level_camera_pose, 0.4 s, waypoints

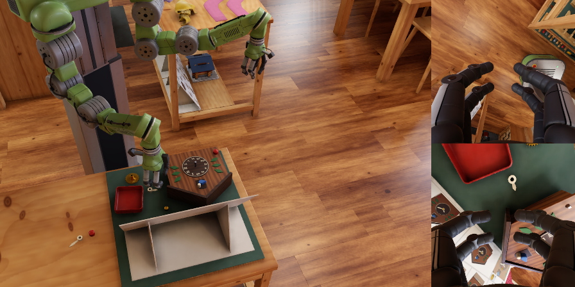R -172 1157 932, 7 100 -2, 22 1 97, 30, tips 18 -23 131, 18 23 131, -18 23 130, -18 -22 131. L 195 1069 1472, 0 100 0, -68 0 -74, 29, tips 18 23 146, 18 -22 147, -18 -22 147, -18 22 147. Base. Camera 1277, 2 72 69, 100 -3 0
R457789483507600498522501597030t500500500i500500500m500500500r500500500 L549767618500600500432500426029t500500500i500500500m500500500r500500500 B500500500

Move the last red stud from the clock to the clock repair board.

R487789506508600498522500597029 Lt500499500
